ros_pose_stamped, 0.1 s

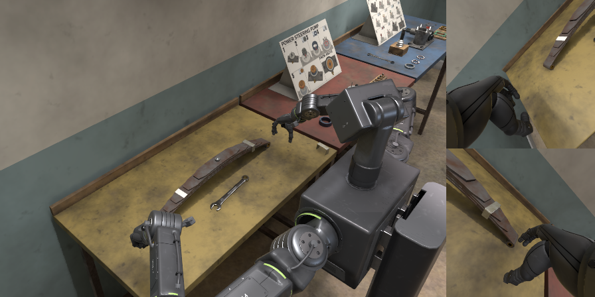R 521 -401 95, 0 0 -100, 100 -5 0, 63, tips 13 2 105, 20 77 105, 6 77 105, -8 34 56, -18 33 50. L 430 333 162, 0 0 -100, -100 10 0, 18, tips 14 -18 91, 14 -61 92, 6 -36 62, -8 -34 55, -18 -33 50. Base. Camera -175 727 1038, 53 -59 -61, -74 -67 1
right_pose: {position: {x: 0.5211, y: -0.4009, z: 0.0950}, orientation: {x: 0.725, y: 0.688, z: 0.002, w: 0.001}}
right_gripper: {position: 0.0630}
right_thumb: {thumb_x: 0.0127, thumb_y: 0.0017, thumb_z: 0.1049}
right_index: {index_x: 0.0199, index_y: 0.0774, index_z: 0.1054}
right_middle: {middle_x: 0.0056, middle_y: 0.0771, middle_z: 0.1052}
right_ring: {ring_x: -0.0083, ring_y: 0.0337, ring_z: 0.0557}
right_little: {little_x: -0.0181, little_y: 0.0326, little_z: 0.0504}
left_pose: {position: {x: 0.4301, y: 0.3334, z: 0.1619}, orientation: {x: 0.672, y: -0.741, z: 0.001, w: 0.000}}
left_gripper: {position: 0.0179}
left_thumb: {thumb_x: 0.0137, thumb_y: -0.0183, thumb_z: 0.0909}
left_index: {index_x: 0.0137, index_y: -0.0611, index_z: 0.0916}
left_middle: {middle_x: 0.0056, middle_y: -0.0363, middle_z: 0.0621}
left_ring: {ring_x: -0.0079, ring_y: -0.0336, ring_z: 0.0551}
left_little: {little_x: -0.0179, little_y: -0.0330, little_z: 0.0501}
base: {forward: 0.0000, left: 0.0000, turn_left: 0.000}

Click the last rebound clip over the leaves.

right_pose: {position: {x: 0.4823, y: -0.4500, z: 0.0823}, orientation: {x: 0.741, y: 0.672, z: 0.001, w: -0.001}}
right_gripper: {position: 0.0633}
right_thumb: {thumb_x: 0.0129, thumb_y: 0.0016, thumb_z: 0.1050}
right_index: {index_x: 0.0202, index_y: 0.0771, index_z: 0.1051}
right_middle: {middle_x: 0.0055, middle_y: 0.0773, middle_z: 0.1053}
right_ring: {ring_x: -0.0077, ring_y: 0.0336, ring_z: 0.0552}
right_little: {little_x: -0.0176, little_y: 0.0326, little_z: 0.0499}
left_pose: {position: {x: 0.4299, y: 0.3335, z: 0.1619}, orientation: {x: 0.672, y: -0.741, z: 0.000, w: 0.000}}
left_gripper: {position: 0.0178}
left_thumb: {thumb_x: 0.0136, thumb_y: -0.0183, thumb_z: 0.0909}
left_index: {index_x: 0.0132, index_y: -0.0610, index_z: 0.0915}
left_middle: {middle_x: 0.0056, middle_y: -0.0364, middle_z: 0.0617}
left_little: {little_x: -0.0177, little_y: -0.0330, little_z: 0.0501}
base: {forward: 0.0001, left: -0.0001, turn_left: 0.000}
